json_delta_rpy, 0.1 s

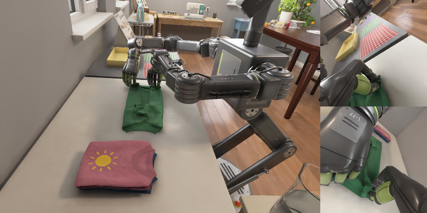R 496 -231 18, 0 0 -100, 33 94 0, 5, tips 14 29 125, 21 48 125, 4 51 126, -13 52 122, -28 51 110. L 366 -211 19, 0 -2 -100, 4 100 -2, 4, tips 14 -34 126, 22 -52 126, 4 -53 126, -13 -50 122, -28 -53 110. Base. Camera 607 760 495, -23 -82 -52, -97 22 7

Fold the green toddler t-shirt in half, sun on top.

{"right": {"grip": 0.00, "thumb": {"thumb_x": 0.0, "thumb_y": 7.9, "thumb_z": -0.9}, "index": {"index_x": 0.0, "index_y": -4.1, "index_z": -0.7}, "middle": {"middle_x": 0.0, "middle_y": 2.3, "middle_z": -0.2}, "ring": {"ring_x": 1.0, "ring_y": -1.6, "ring_z": 0.0}}, "left": {"grip": 0.00, "thumb": {"thumb_x": 1.0, "thumb_y": -12.7, "thumb_z": -4.8}, "index": {"index_x": 0.0, "index_y": 6.7, "index_z": -3.2}, "middle": {"middle_x": -0.1, "middle_y": 3.8, "middle_z": -1.7}}}
